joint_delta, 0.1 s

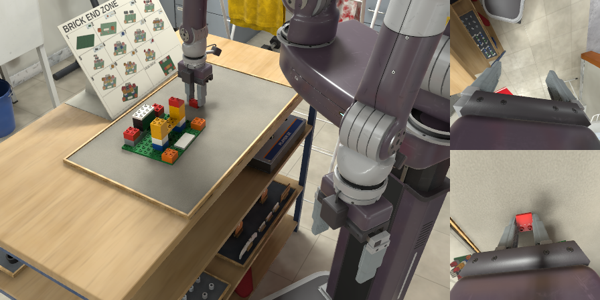R joints 73 64 20 90 0 6 -100, 168 -538 29, 0 1 -100, -45 89 1, 32. L joints 17 9 29 124 0 18 -17, 317 265 259, 0 0 -100, 0 100 0, 94. Torso joints 903. Base. Camera 713 592 832, -39 -68 -62, -87 49 1

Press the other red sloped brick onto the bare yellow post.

R501499500501500500499497
